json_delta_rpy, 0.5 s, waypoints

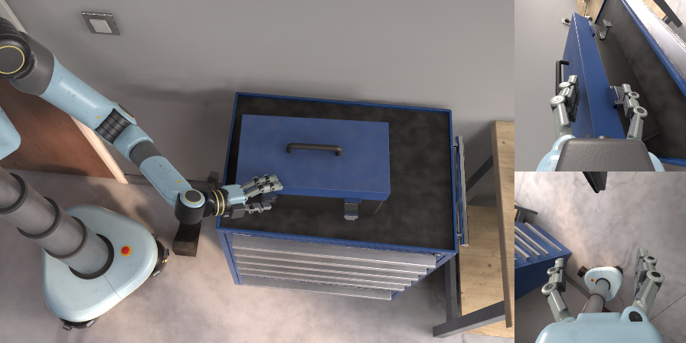R 504 -246 1101, 37 16 -92, -12 -97 -22, 104. L 517 567 1121, 31 85 -42, 16 -48 -86, 70. Camera 875 269 2369, -32 23 -92, 62 78 -2

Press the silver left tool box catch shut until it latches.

{"right": {"position": {"x": -0.2, "y": -0.1, "z": 0.2}}, "left": {"position": {"x": -5.3, "y": -4.6, "z": 3.3}, "rotation": {"roll": -0.6, "pitch": -0.3, "yaw": 0.0}, "grip": 0.97}}
